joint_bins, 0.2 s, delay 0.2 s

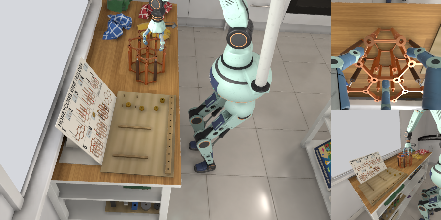R joints 25 15 120 5 38 -80, 356 -177 184, 0 -1 -100, 63 78 -1, 94, tips 0 -56 147, 46 27 146, -47 28 147. Torso joints 268. Base. Camera 570 1184 1189, -14 -65 -75, -99 15 6

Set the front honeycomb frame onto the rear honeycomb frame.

128 130 129 128 125 128 142 128 128 128 128 128 128 128 128 128 128 128 128 128
